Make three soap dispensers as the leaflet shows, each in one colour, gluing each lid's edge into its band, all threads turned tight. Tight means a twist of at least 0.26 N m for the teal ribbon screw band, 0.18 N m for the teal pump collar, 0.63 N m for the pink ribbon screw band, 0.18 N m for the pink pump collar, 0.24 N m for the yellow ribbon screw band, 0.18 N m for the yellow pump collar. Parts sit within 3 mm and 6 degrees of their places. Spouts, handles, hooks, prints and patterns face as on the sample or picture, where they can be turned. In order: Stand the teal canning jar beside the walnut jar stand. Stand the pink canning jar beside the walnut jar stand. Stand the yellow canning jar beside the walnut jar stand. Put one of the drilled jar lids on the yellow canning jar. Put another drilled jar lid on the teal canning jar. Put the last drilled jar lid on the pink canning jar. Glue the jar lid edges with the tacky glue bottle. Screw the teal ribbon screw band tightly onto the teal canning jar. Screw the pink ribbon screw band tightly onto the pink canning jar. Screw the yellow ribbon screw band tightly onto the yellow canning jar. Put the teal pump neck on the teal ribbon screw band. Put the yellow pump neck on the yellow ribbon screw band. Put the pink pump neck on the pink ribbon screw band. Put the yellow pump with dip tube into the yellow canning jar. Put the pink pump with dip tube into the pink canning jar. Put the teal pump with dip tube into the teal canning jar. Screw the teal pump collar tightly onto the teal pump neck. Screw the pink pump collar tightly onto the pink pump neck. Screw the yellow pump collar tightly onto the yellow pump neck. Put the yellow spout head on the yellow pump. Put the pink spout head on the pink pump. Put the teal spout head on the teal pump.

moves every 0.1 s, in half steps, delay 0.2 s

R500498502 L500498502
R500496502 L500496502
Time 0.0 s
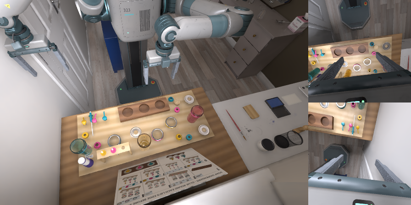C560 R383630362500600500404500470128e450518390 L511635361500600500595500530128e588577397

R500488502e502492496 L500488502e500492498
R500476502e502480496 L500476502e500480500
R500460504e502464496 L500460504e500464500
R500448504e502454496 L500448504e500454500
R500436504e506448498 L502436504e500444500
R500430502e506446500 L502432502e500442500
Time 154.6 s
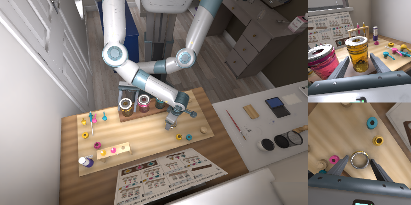C560 R534699328501600500445501417088e463603365 L466685339493531405400500507082e548628394

R500498502500500500460
R500498502500500500460
R500498502500500500460
R500498502500500500490
R500498502500500500490
R500498502500500500490
R500492502
R498480502498498502500
R490462500498484500500
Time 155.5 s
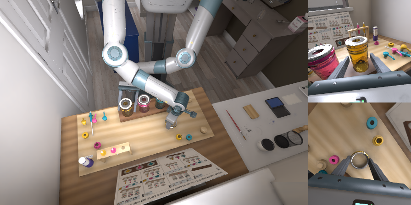C560 R534699328501600500445501417072e463604365 L466685339493531405400500507082e548628394

R474444495500462500500e467460478
R455428489500436500500e447444470
R436414487500410500500
R423402483500392500500
R417396482500382502500
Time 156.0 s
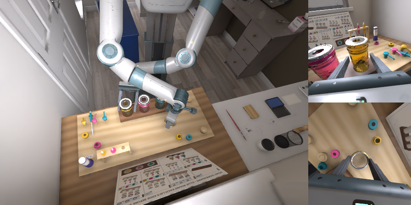C560 R531692328500600500459500409072e458598362 L466685339493531405400500507082e548628394

R413394483502378502500
R411396486502378502500e415416485
R409404492500376502500e412418492
R405418503500376500500e408426501
R398438521500374500500e398440513
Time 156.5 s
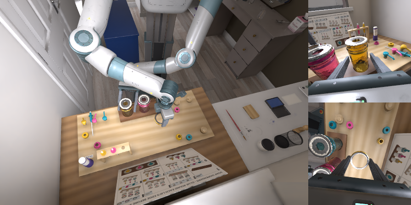C560 R515673324500600500536500407072e440583357 L466685339493531405400500508082e548628394

R391458537500374502500e396450521
R386474550500376502500
R384486561500376502500
R383492565502378500500
R386498569502380502500
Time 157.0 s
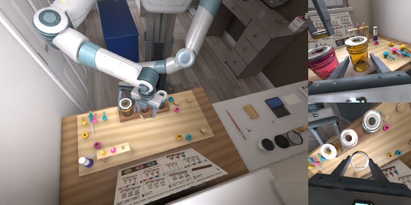C560 R494661327500600499594500467072e419570360 L466685339493531405400500508082e548628394

R396498562502392502500
R413500553500408502500
R439506539500434500500e448484533
R463516526500458500500e471496520
R482518514
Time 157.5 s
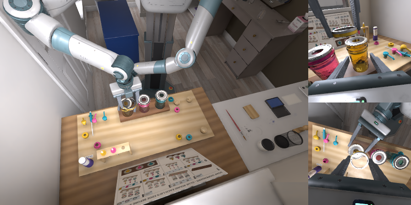C560 R472660339500600500590500543072e398565370 L466685339493531405400500508082e548628394

R493514507
hold
hold
hold
hold
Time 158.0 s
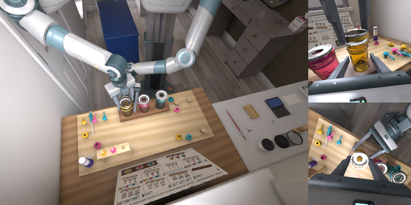C560 R466663342500600500581500559072e394565373 L466685339493531405400500507082e548628394

R502498502
R502502502
R502506502
R502512502
R502514502
R502514502500498500500
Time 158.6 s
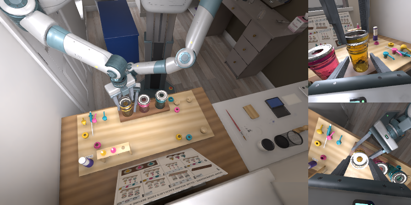C560 R466664342500600500581500559072e394565373 L466685339493531405400500507082e548628394

R502510502
hold
hold
hold
hold
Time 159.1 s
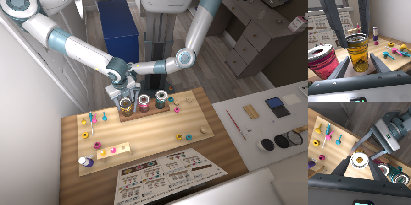C560 R466666342500600500580500560072e394567373 L466685339493531405400500507082e548628394

R503504504 L502498502500500500460
R503508504500504500500 L502498502500500500460
R503508504500522500500 L502498502500500500460
R500504502500548500500 L502496502500500500490
R501502504500584500500 L502496502500500500490
R501504504500614500500 L502496502500500500490
